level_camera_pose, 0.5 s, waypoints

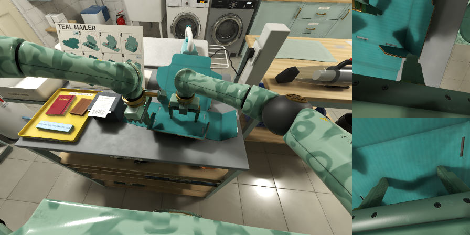R 34 511 382, 0 100 0, 98 0 -19, 100. L -111 443 311, 12 99 1, -20 4 -98, 0. Base. Head 6 53. Camera 526, 0 80 60, 100 0 0
R508628346500600500598500481100 L472611328512599501480504402000 B500500500 E500500

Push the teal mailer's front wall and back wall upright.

R509629346500600500598500481100 L475613340512599498480501402000
